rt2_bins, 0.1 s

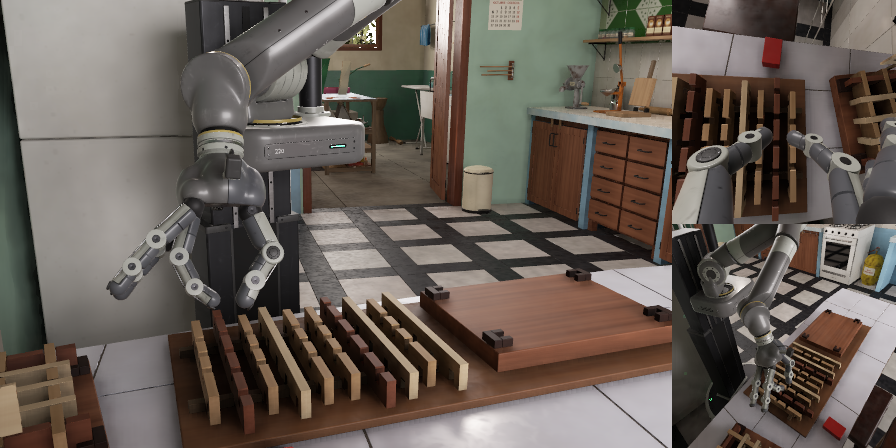R 500 -275 134, 41 -18 -89, -26 -96 8, 18, tips 0 -28 174, 30 122 159, 0 14 175, -30 122 159. Base. Camera 1189 -522 415, -83 50 -26, 51 86 0

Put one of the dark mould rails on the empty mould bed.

0 128 129 117 128 128 128 230 128 129 127 128 127 129 128 124 127 128 127 129 128 128 128
